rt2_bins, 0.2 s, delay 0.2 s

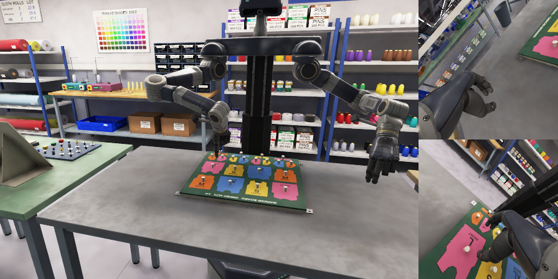R 250 -147 87, 0 -2 -100, -99 -11 1, 62, tips 15 8 124, 24 85 126, 6 86 125, -10 40 66, -22 40 59. L 434 420 116, 0 -1 -100, -94 34 0, 22, tips 15 -28 125, 24 -65 125, 6 -66 126, -10 -40 66, -22 -39 59. Base. Camera 1292 90 513, -91 -24 -33, -25 97 -1

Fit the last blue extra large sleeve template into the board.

0 141 110 130 128 128 85 88 128 128 128 128 128 128 128 128 128 128 128 128 128 128 128 128 128 128 128 128 128 197 128 128 128 128 128 128 128 128 128 128 128 128 128 128 128 128 128 128
